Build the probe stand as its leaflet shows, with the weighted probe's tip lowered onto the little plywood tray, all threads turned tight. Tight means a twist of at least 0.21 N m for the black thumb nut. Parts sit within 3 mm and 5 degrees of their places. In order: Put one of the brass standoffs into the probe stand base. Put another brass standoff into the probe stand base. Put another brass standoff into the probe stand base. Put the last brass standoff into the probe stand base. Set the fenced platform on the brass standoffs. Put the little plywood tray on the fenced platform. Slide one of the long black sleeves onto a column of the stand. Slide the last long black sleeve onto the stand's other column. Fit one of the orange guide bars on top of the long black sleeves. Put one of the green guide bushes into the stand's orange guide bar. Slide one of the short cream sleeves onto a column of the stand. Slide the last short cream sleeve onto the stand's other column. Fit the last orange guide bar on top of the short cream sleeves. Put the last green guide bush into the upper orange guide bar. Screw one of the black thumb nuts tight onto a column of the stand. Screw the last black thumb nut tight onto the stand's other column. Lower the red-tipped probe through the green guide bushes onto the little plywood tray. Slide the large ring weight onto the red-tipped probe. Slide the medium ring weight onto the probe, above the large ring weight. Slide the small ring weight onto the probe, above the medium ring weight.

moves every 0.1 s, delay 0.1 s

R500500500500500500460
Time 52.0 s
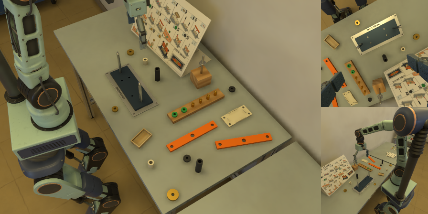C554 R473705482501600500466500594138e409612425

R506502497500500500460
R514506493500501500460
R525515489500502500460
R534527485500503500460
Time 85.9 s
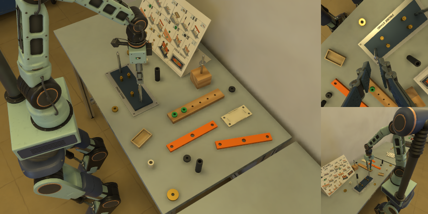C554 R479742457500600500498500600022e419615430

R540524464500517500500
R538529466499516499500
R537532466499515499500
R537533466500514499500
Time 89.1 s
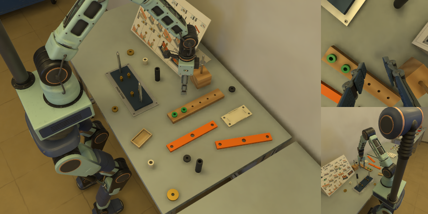C554 R525768470500600500502500600057e462638463

R552498474500480500500
R553500473500479500500
R554502474500479499500
R554504474501480499500
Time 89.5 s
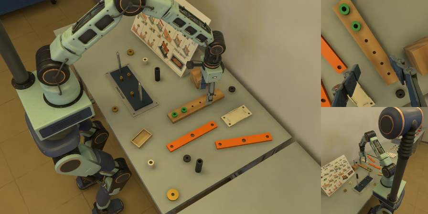C554 R549767459499600500471500596072e476650455

R553506474501482499500
R551510475500486499500
R547514478500490498500
R535515485500494498500
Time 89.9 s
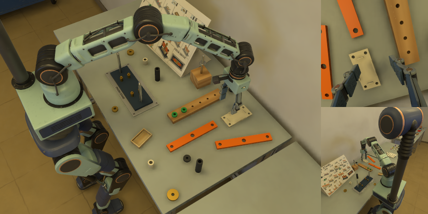C554 R570771448499600500450499587072e488672446

R522513490
R510508497
R504503500500500499500
hold
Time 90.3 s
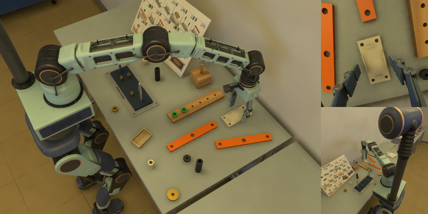C554 R576775445499600500448500586072e492683444

R500500500
hold
R500501500
R501507501
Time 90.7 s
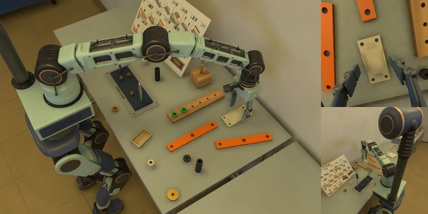C554 R576775445500600500448500586072e492683444

R501514501
R501517501
R501515501
R500509500
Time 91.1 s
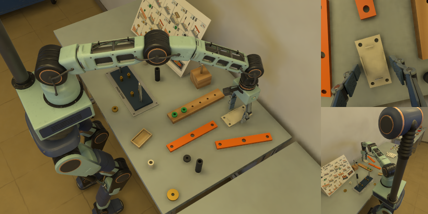C554 R576782446500600500448500586072e492687444

R500503500
hold
R500500500500500500476
hold
hold
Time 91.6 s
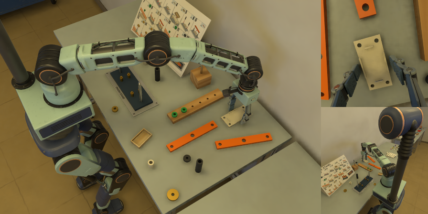C554 R576782446500600500448500586070e492688444

hold
hold
hold
hold
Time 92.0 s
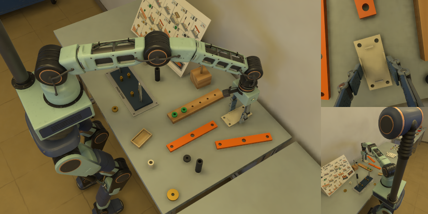C554 R576782446500600500448500586057e492688444

hold
R496491502500499500500
R490482504500497500500
R478478508500493499500
R464481513500489500500
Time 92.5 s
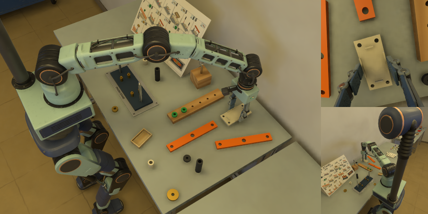C554 R573778447500600500446500584057e489675445

R453480517500485501500
R446479518500481501500
R444479519500478501500
R444479519500475502500
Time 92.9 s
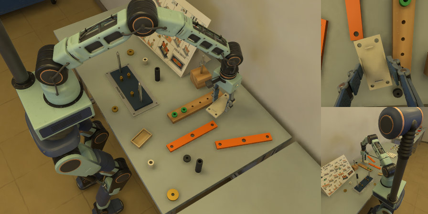C554 R553769454502600500426501568057e476648448

R445479519500473502500
R444479519500472502500
R444479519500472502500
R444479519500471502500
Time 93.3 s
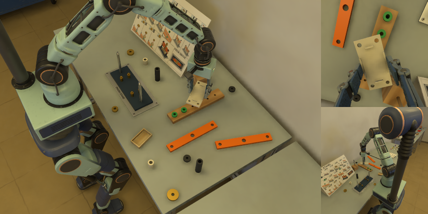C554 R532761461502600500408501538057e464635448

R444479519500471502500
R445479519500471501500
R445479519500472501500
R445479519500475502500
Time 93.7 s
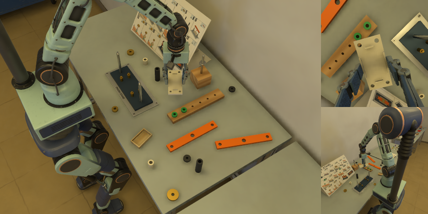C554 R504750470502600500401502489057e441619446

R446479519500477502500
R445479520500478502500
R448487518500483502500
R452496517500488501500
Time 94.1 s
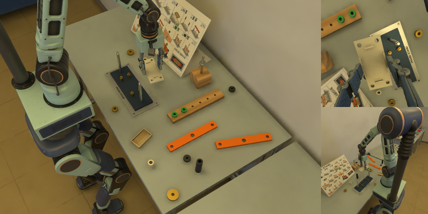C554 R483742477501600501409501460057e425614445

R462513514500493501500
R474531509
R482545507500499502500
R484551506
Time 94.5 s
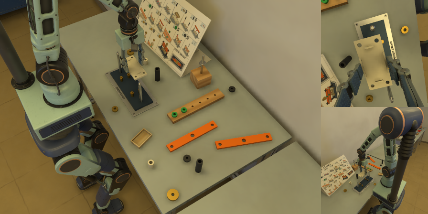C554 R466748483501600500414501449057e420613446

R489543504
R495530502
R498515500
hold
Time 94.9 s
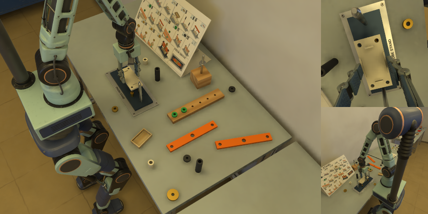C554 R461767485499600500414500448057e437619455

hold
hold
hold
R500502500
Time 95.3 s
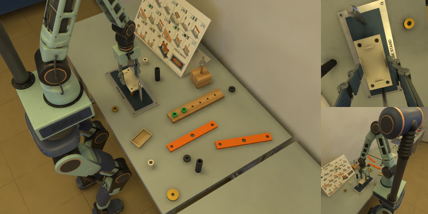C554 R461767485500600500414500448057e436619455

R499504501
R499505501500500499500
R499505500
R499505500
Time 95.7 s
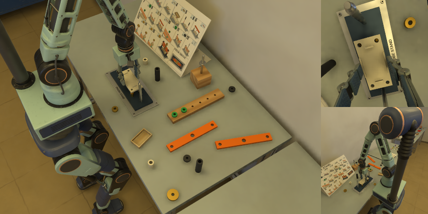C554 R461770485501600500414501448057e438620457

R500506501
R500506501
R500505500
R500505500
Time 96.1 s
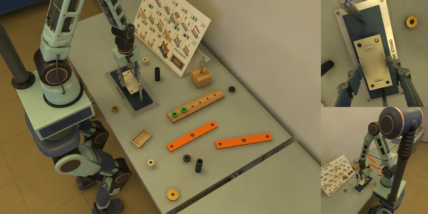C554 R461772485501600500414501448057e439621458

R500505500
R500504500
R500500500
hold
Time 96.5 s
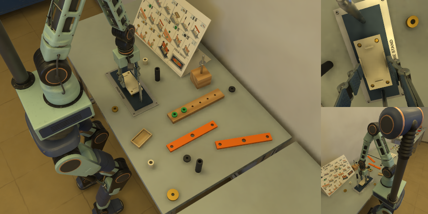C554 R461773485501600500414501448057e440622459

hold
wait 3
R500500500500500500510
R500500499500501500509
hold
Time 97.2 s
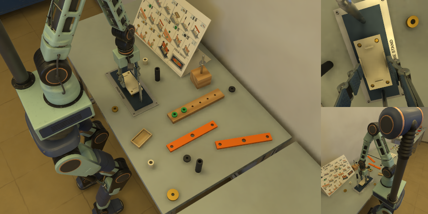C554 R461773485501600500414501449057e440621459

hold
hold
hold
R500499500
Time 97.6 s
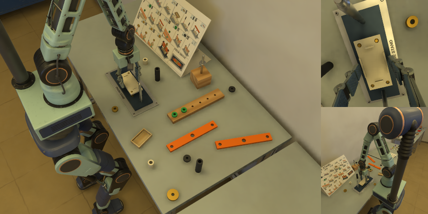C554 R461773485501600500414501449066e440621459

R500491500
R501479499500500500496
R507467489500504499500
R513459477500510500500
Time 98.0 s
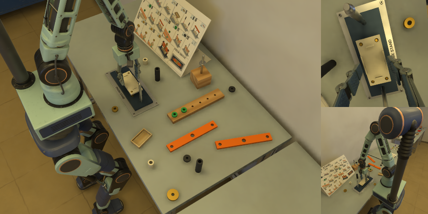C554 R462764483502600500413501451062e433617453

R516455469500515501500
R517454466500518501500
R515464467500520500500
R513478469499521500500
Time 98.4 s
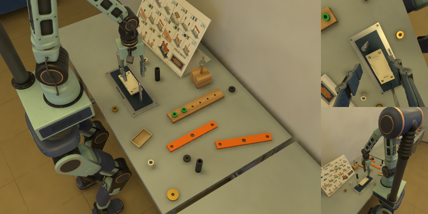C554 R469746469501600501403501475062e414612443

R513499464499525501500
R513518455499531501500
R511529449500535501500
R509531446500537500500
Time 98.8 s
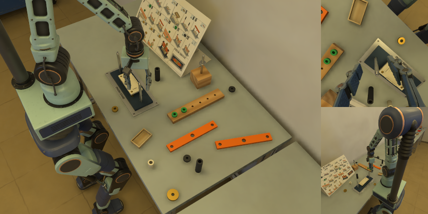C554 R474749454500600500401500512062e416612441

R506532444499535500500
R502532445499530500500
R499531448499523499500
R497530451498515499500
